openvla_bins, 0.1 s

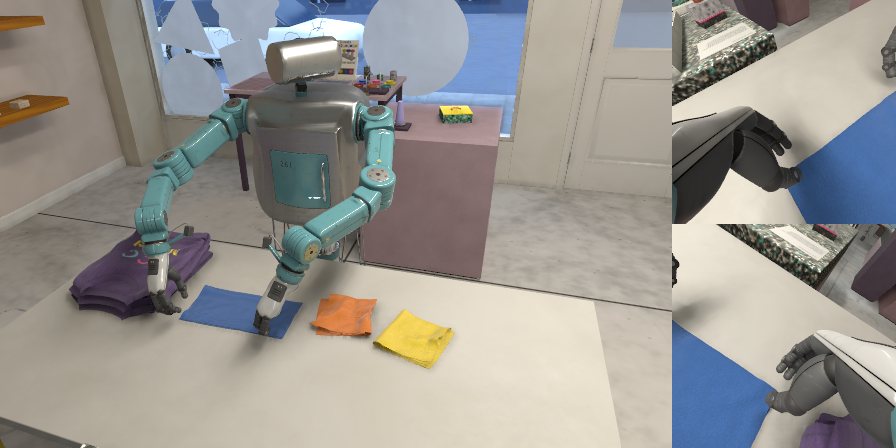R -403 200 1245, 35 72 60, -24 69 -68, 30, tips 15 24 124, 21 70 125, 4 69 125. L -165 229 1170, -17 60 78, 39 -68 61, 30, tips 15 -25 124, 21 -70 125, 4 -70 125. Base. Camera 1618, -4 -88 -48

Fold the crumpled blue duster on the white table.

127 122 123 128 128 128 89 128 128 128 128 129 128 128 128 128 129 122 123 128 128 128 91 128 129 128 128 128 128 128 128 128 128 128 128
